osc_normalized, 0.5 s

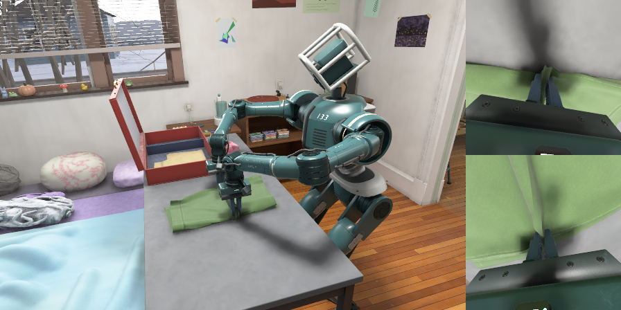R 496 -106 21, 0 -1 -100, 100 1 0, 7. L 492 109 22, 0 0 -100, 100 -1 0, 11. Base. Camera 733 1015 666, -24 -88 -40, -96 28 -5

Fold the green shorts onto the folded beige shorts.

[-0.005, -0.002, 0.201, 0.000, 0.000, 0.000, 0.92, 0.007, 0.000, 0.199, 0.000, 0.000, 0.000, 0.89, 0.000, 0.000, 0.000]
